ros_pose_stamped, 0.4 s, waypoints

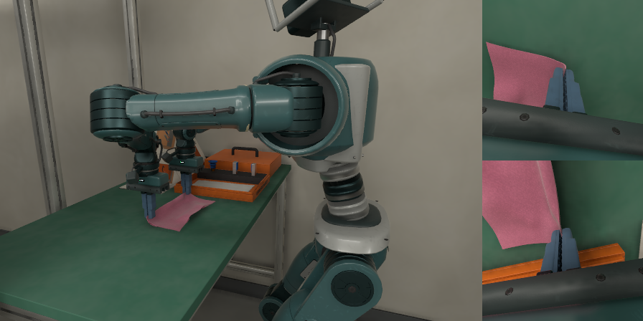R 465 -110 33, 0 1 -100, 100 -3 0, 2. L 471 98 32, 0 0 -100, 100 -3 0, 2. Base. Camera -37 785 389, 31 -92 -24, -95 -32 0
right_pose: {position: {x: 0.4653, y: -0.1101, z: 0.0328}, orientation: {x: -0.718, y: -0.696, z: -0.003, w: 0.003}}
right_gripper: {position: 0.0021}
left_pose: {position: {x: 0.4707, y: 0.0978, z: 0.0315}, orientation: {x: -0.716, y: -0.698, z: -0.001, w: 0.001}}
left_gripper: {position: 0.0021}
base: {forward: 0.0000, left: 0.0000, turn_left: 0.000}

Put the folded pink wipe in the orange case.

right_pose: {position: {x: 0.4369, y: -0.1328, z: 0.1487}, orientation: {x: -0.608, y: -0.794, z: 0.005, w: 0.009}}
right_gripper: {position: 0.0000}
left_pose: {position: {x: 0.3829, y: 0.0701, z: 0.1474}, orientation: {x: -0.611, y: -0.792, z: 0.009, w: 0.009}}
left_gripper: {position: 0.0002}
base: {forward: 0.0000, left: -0.0001, turn_left: 0.000}
